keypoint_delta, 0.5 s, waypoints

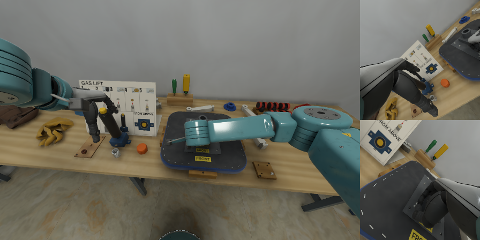R 41 458 323, 0 100 -1, 8 1 100, 0, tips 18 34 107, 19 54 108, 7 44 67. L -222 256 255, 0 100 0, -1 0 -100, 96, tips 15 12 123, 21 -106 124, 4 -106 125. Base. Camera 1336, 0 69 72, 100 0 0

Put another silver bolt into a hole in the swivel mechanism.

R500507499498499498500499507t500503499i500497498m500500500 L500500500 B500500500
